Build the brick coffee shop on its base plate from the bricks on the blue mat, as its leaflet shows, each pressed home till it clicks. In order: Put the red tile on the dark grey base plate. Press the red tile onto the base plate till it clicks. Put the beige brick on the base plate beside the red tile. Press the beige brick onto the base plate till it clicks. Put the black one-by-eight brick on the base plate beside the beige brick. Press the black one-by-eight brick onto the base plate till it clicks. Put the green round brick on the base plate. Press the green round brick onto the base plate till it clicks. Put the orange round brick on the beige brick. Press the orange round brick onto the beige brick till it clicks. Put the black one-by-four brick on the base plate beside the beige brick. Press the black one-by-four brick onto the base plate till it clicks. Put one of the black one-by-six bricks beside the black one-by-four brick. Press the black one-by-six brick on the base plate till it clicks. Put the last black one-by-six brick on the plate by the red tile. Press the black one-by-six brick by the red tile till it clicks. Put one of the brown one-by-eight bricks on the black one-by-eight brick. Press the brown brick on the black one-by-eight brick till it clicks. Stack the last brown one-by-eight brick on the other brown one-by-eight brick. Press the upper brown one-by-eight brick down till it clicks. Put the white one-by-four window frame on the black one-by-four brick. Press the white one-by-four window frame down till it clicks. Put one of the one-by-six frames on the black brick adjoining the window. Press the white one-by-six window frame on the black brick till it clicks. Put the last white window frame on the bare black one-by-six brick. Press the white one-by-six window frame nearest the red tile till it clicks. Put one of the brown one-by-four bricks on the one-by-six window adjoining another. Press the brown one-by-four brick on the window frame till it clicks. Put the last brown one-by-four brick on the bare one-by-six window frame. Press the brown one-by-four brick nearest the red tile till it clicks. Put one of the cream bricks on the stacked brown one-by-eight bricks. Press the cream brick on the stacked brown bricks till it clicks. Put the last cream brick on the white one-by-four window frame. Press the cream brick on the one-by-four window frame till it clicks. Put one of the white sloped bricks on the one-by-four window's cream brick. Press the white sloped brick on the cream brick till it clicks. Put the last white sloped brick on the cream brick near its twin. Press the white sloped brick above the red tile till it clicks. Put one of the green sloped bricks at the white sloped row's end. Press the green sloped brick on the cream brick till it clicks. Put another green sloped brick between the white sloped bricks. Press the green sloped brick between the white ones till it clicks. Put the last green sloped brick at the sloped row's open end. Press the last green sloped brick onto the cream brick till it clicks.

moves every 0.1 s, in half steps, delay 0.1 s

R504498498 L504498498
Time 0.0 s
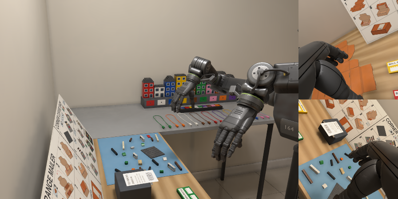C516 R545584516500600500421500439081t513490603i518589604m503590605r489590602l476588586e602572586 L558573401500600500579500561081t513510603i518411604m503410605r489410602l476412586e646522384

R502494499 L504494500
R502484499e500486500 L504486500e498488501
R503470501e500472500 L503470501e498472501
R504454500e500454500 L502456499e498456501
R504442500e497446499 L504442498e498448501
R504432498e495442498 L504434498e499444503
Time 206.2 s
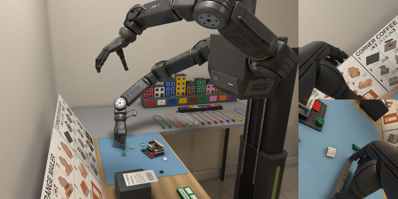C516 R475644548500600500513500401052t512496605i513585605m505536562r492534555l482533550e524559599 L473535479500600500596500528081t513510603i518411604m503410605r489410602l476412586e550484431

Rl501500498
R502500499m500500497r500500498l500500498
R502502499r500500498
Rm500500497r500500498l500500498
hold
Rm500500497r500500498l501501498
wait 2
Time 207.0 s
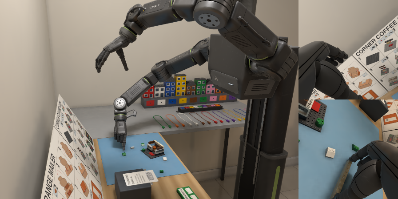C516 R475644548500600500513500401052t512495605i513583606m506536555r492533550l483533545e524559599 L473535479500600500596500528081t513510603i518411604m503410605r489410602l476412586e550484431

R512476497500498500500m500501499r500501498l500500499e497480512
R525450492500492500500
R552432478500482500500
R579432466500474500500
R600448455500468500500t501511501i500495501m500501499r499501499l500501499
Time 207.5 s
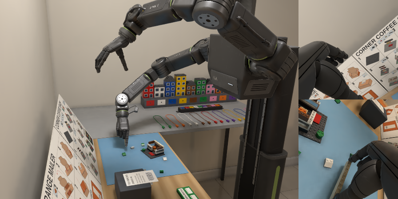C516 R479636546499600500518500402053t512495605i513582606m506537553r492534548l482534544e524554603 L473535479500600500596500528081t513510603i518411604m503410605r489410602l476412586e550484431

R612464450500464500500
R615480449499460498500
R614492452501460497500
R600502455501466497500e494504492
R584506462499472498500e493506488
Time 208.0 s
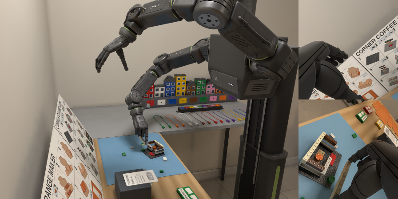C516 R502631536499600500544500410053t513495604i513582606m505538553r491535547l482535543e527550608 L473535479500600500596500528081t513510603i518411604m503410605r489410602l476412586e550484431

R553506475499482498500
hold
hold
hold
hold
R506500498497500503500
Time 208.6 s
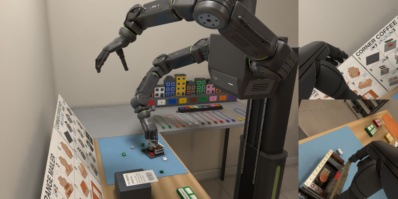C516 R510632532500600500553500415053t513495604i513582606m505538553r491535547l482535543e526551607 L473535479500600500596500528081t513510603i518411604m503410605r489410602l476412586e550484431

R506504498
R506508498498502505500t500512502r500501500l500501500
R504512500
R504512500
R504510500
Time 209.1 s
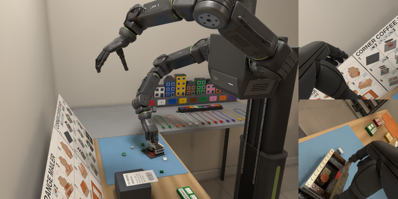C516 R511634532498600499552500415053t513495604i513582606m505538553r491536547l482535543e527552607 L473535479500600500596500528081t513510603i518411604m503410605r489410602l476412586e550484431

R504506500
R504504500
R504504498
R504504498
hold
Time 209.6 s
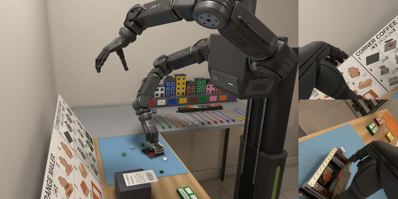C516 R511635533498600499552500415053t512495604i513583606m505538553r491536547l482535543e527552607 L473535479500600500596500528081t513510603i518411604m503410605r489410602l476412586e550484431

hold
hold
R504498498500498500500
R504496498
hold
hold
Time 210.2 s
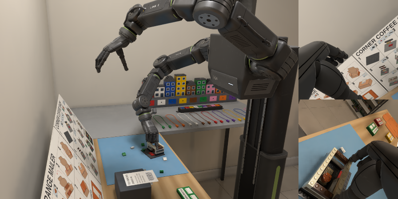C516 R511635532498600498553499415053t512495604i513583606m505538553r491536547l482535543e527552607 L473535479500600500596500528081t513510603i518411604m503410605r489410602l476412586e550484431

R502500499
R504502498
hold
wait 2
R502498499
R503496497
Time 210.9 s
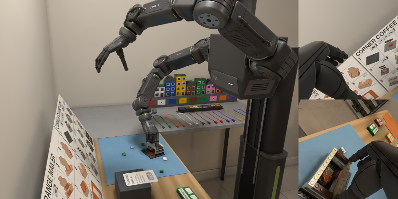C516 R511635532498600498553499415053t512495604i513583606m505538553r491536547l482535543e527553607 L473535479500600500596500528081t513510603i518411604m503410605r489410602l476412586e550484431

hold
R503498497
R502500499
R502502499
hold
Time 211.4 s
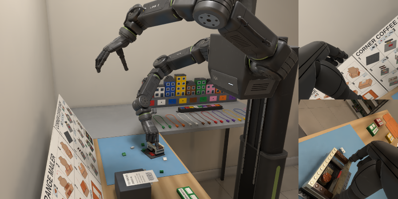C516 R511635532498600498553500415053t512496605i513583606m505538553r491536547l482535543e527553607 L473535479500600500596500528081t513510603i518411604m503410605r489410602l476412586e550484431

hold
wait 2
R503496497
hold
R503498497
R502502499t500512501
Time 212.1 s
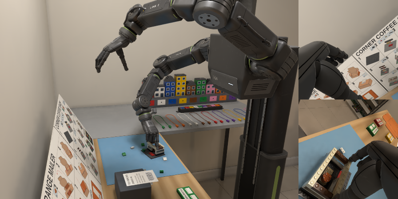C516 R511635532498600498553500415053t512496605i513583606m505538553r491536547l482535543e527553607 L473535479500600500596500528081t513510603i518411604m503410605r489410602l476412586e550484431

hold
R502502499
hold
hold
R503498497
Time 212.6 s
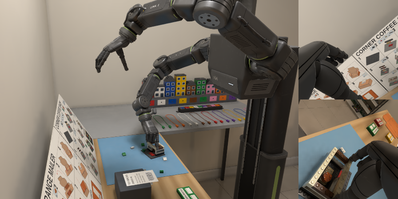C516 R511635532498600498553499415053t512496604i513584605m505538553r491536547l482535543e527553607 L473535479500600500596500528081t513510603i518411604m503410605r489410602l476412586e550484431

R503496497
hold
R502500499
R502502499
hold
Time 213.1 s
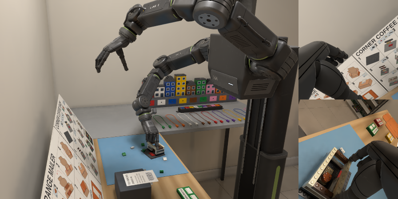C516 R511635532498600498553500415052t512496604i513584605m505538553r491536547l482535543e527553607 L473535479500600500596500528081t513510603i518411604m503410605r489410602l476412586e550484431

R504502498
hold
hold
R501498497
R503496497
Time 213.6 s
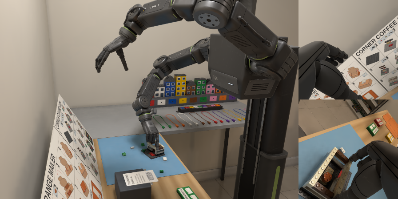C516 R511635532498600498553499415052t512496604i513584605m505538553r491536547l482535543e527553607 L473535479500600500596500528081t513510603i518411604m503410605r489410602l476412586e550484431

hold
R503500497
hold
R502502499
R502502499
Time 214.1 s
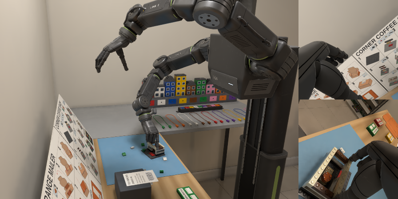C516 R511635532498600498553499415052t512496604i513584605m505538553r491536547l482535543e527553607 L473535479500600500596500528081t513510603i518411604m503410605r489410602l476412586e550484431

Rt502511502
hold
hold
R503498497
R503496497
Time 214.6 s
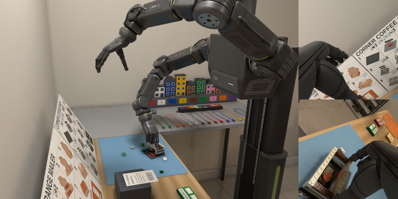C516 R511635532498600498553499415053t513496605i513584605m505538553r491536547l482535543e527553607 L473535479500600500596500528081t513510603i518411604m503410605r489410602l476412586e550484431

hold
Rt499512501
R502502499
hold
hold
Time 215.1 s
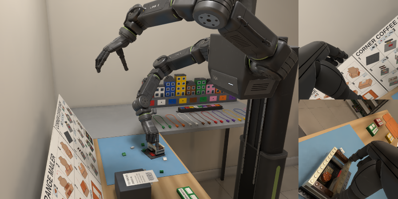C516 R511635532498600498553499415052t513496605i513584605m505538553r491536547l482535543e527553607 L473535479500600500596500528081t513510603i518411604m503410605r489410602l476412586e550484431

hold
R503500497
R503498497
hold
hold
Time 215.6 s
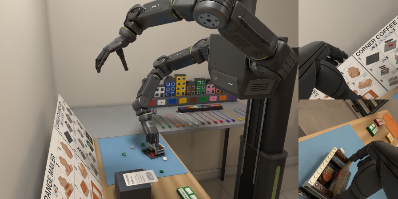C516 R511635531498600498553499415052t512496604i513584605m505538553r491536547l482535543e527553606 L473535479500600500596500528081t513510603i518411604m503410605r489410602l476412586e550484431

R501502497
hold
hold
R504502498
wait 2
R504498498
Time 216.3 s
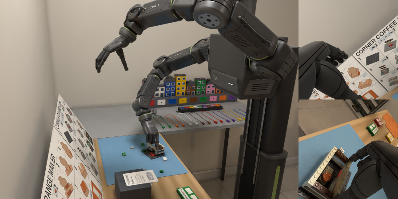C516 R511635531498600498553499415053t512496604i513584605m505538553r491536547l482535543e526553606 L473535479500600500596500528081t513510603i518411604m503410605r489410602l476412586e550484431

R503496497
hold
hold
R502502499
hold
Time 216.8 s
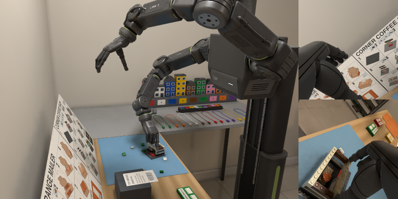C516 R511635531498600498553500415052t512496604i513584606m505538553r491536547l482535543e526553606 L473535479500600500596500528081t513510603i518411604m503410605r489410602l476412586e550484431

hold
hold
R503498497
R503496497
hold
R503500497
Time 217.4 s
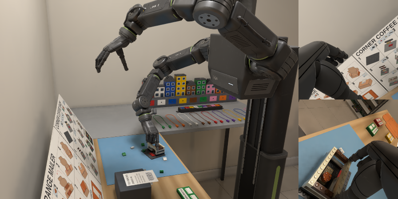C516 R511635531498600498553499415052t512496604i513584606m505538553r491536547l482535543e526553606 L473535479500600500596500528081t513510603i518411604m503410605r489410602l476412586e550484431

hold
R502504499
Rt501511502
R502502499
hold
hold
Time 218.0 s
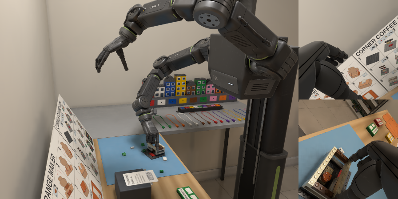C516 R511635531498600498553499415053t512496605i513584606m505538553r491536547l482535543e526553606 L473535479500600500596500528081t513510603i518411604m503410605r489410602l476412586e550484431

Rt501509501i500495501
R502500499t500503500i500499500
Rt500499500i500501500
R502498499t500499500
Rt500498500i500502499
R502494499t500498500i500502499
R504484498t500497499i500503499
R504474498
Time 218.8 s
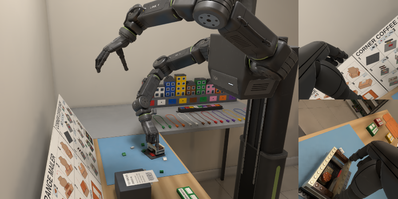C516 R511635531498600498553500415056t512493604i513585605m505538553r491536547l482535543e526553606 L473535479500600500596500528081t513510603i518411604m503410605r489410602l476412586e550484431

Rt500498500m500499502r500500501l500500501
R502486499m500499505r500500503l500498502
Rm500498506r500499503l501498505
Rm500499506r500498505l500499503
Ri500502500m500500505r500500503
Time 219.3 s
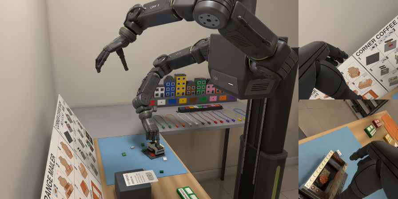C516 R511632531498600498553500415059t512490603i513587604m505537557r492536549l482534545e527552607 L473535479500600500596500528081t513510603i518411604m503410605r489410602l476412586e550484431

Rt501499500r500501503l500500501
Rt501504501i500499500m500500502r500499503l501499503
R498498505504500498500t501510501i500493501r500499503
R490496513509500496500t500513501i500490501
R486496519514500496500i500491501
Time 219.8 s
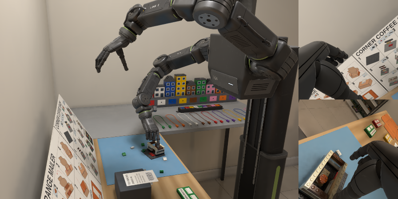C516 R511632531498600499553500415056t513493604i513586604m505536562r492534555l482533549e527552607 L473535479500600500596500528081t513510603i518411604m503410605r489410602l476412586e550484431

R484496520514500496500i500493500
R485496521514500496500t500503499
R486496519514500496500t500495499i500494500e487490490
R486496519514500496500t500496499i500499500e487490490
R486496519514500496500t500500499i500498501e487492490
